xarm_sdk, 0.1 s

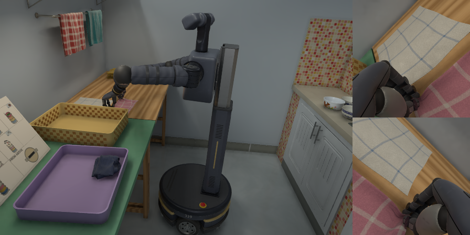R 615 -102 20, 0 0 -100, 97 24 0, 0, tips 15 39 123, 21 51 126, 4 48 125, -13 48 122, -28 50 109. L 592 101 20, 1 0 -100, -100 1 -1, 0, tips 14 -38 123, 20 -51 126, 4 -48 125, -12 -48 122, -27 -50 110. Base. Camera -124 1442 679, 18 -88 -43, -97 -23 5
right.set_servo_cartesian([614.6, -101.7, 19.6, 179.8, -0.1, 103.9])
right.set_gripper_position(0)
right.move_thumb(14.9, 39.3, 123.4)
right.move_index(21.2, 51.3, 125.9)
right.move_middle(4.0, 47.7, 124.7)
right.move_ring(-12.9, 48.0, 121.7)
right.move_little(-28.1, 49.7, 109.4)
left.set_servo_cartesian([591.7, 100.6, 20.3, -179.7, -0.1, -90.8])
left.set_gripper_position(0)
left.move_thumb(14.2, -38.4, 123.3)
left.move_index(20.0, -50.5, 125.6)
left.move_middle(3.7, -48.5, 124.9)
left.move_ring(-12.5, -47.8, 121.8)
left.move_little(-27.2, -49.6, 109.6)
base.move(0.0, 0.0, 0.0)

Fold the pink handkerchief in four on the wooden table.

right.set_servo_cartesian([614.4, -101.9, 20.6, 179.5, -0.1, 103.8])
right.set_gripper_position(129)
right.move_thumb(14.9, 28.3, 124.4)
right.move_index(21.2, 65.3, 125.9)
right.move_middle(4.0, 65.7, 125.7)
right.move_ring(-12.9, 64.0, 121.7)
right.move_little(-28.1, 66.7, 109.4)
left.set_servo_cartesian([591.2, 99.9, 20.5, -179.5, -0.1, -90.8])
left.set_gripper_position(123)
left.move_thumb(15.2, -28.4, 124.3)
left.move_index(21.0, -65.5, 125.6)
left.move_middle(3.7, -62.5, 124.9)
left.move_ring(-12.5, -64.8, 121.7)
left.move_little(-29.2, -66.6, 109.6)
